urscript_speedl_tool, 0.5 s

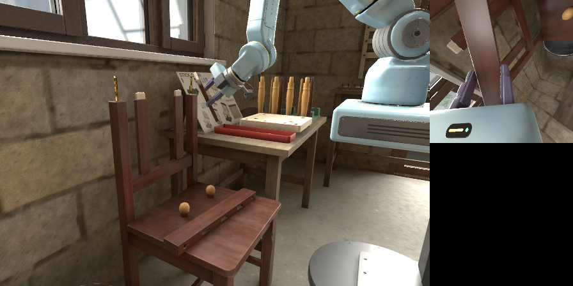R -12 75 814, -67 66 34, 38 70 -61, 43. Camera 892, 0 25 97, 100 -1 0

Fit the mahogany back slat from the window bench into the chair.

speedl(in_tool([-0.101, -0.022, 0.147, 0.22, -0.15, 1.63]), a=5)
rq_move(136)
